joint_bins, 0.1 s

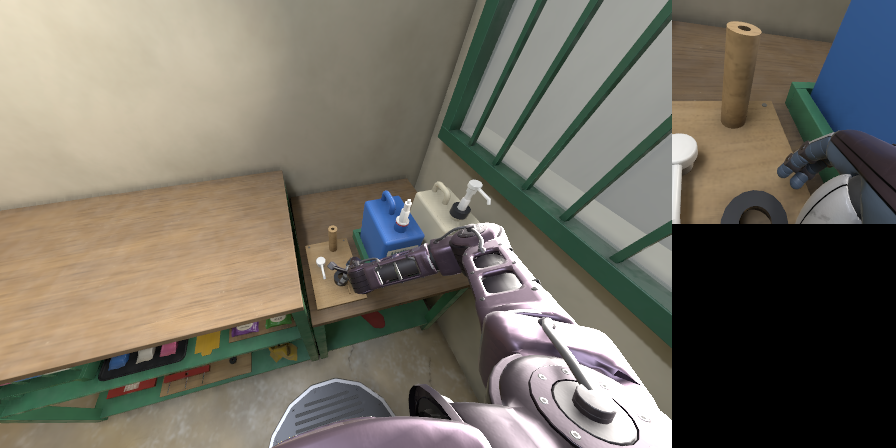R joints 61 39 -114 97 12 -59 148, 479 -143 57, 17 35 -92, 76 -64 -11, 66, tips 13 0 104, 20 79 105, 5 79 105, -8 34 55, -18 33 50. Torso joints 636. Base. Head -14 49. Camera 127 -22 734, 64 -16 -75, -25 -97 0

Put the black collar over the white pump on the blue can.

127 124 126 123 127 130 130 211 128 128 128 128 128 128 128 128 128 128 128 128 128 128 128 127 128 128 128 128 128
